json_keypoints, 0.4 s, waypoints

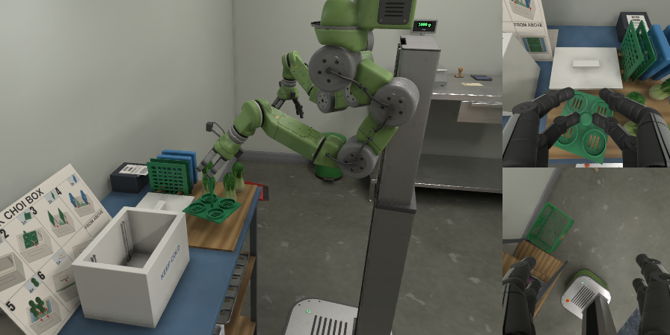R 361 -486 187, 10 -11 -99, -77 -64 -1, 126, tips 18 -74 147, 18 74 147, -18 74 147, -18 -74 147. L 457 183 215, 64 6 -76, 10 -100 0, 31, tips 18 24 147, 18 -23 147, -18 -15 145, -18 14 144. Base. Camera -26 1199 759, 28 -86 -44, -95 -31 -1
{"right": {"points": [348.3, -473.2, 305.3, 417.0, -439.4, 187.6, 304.5, -532.6, 185.8], "thumb": [18.4, -73.9, 146.7], "index": [18.4, 73.7, 146.7], "middle": [-18.4, 73.7, 146.7], "ring": [-18.4, -73.7, 146.7]}, "left": {"points": [379.8, 176.1, 306.8, 459.5, 158.0, 215.2, 454.5, 209.0, 215.1], "thumb": [18.4, 23.9, 146.7], "index": [18.4, -23.4, 146.5], "middle": [-18.4, -14.7, 144.6], "ring": [-18.4, 14.3, 144.5]}, "base": [0.0, 0.0, 0.000]}

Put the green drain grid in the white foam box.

{"right": {"points": [348.4, -473.2, 305.3, 417.2, -439.4, 187.5, 304.7, -532.6, 185.7], "index": [18.4, 73.6, 146.7], "middle": [-18.4, 73.6, 146.7]}, "left": {"points": [380.4, 176.3, 307.4, 460.0, 158.1, 215.8, 455.1, 209.4, 215.8], "thumb": [18.4, 24.0, 147.0], "index": [18.4, -23.7, 146.6], "middle": [-18.4, -5.3, 140.9], "ring": [-18.4, 5.0, 140.7]}, "base": [0.2, 0.1, 0.000]}
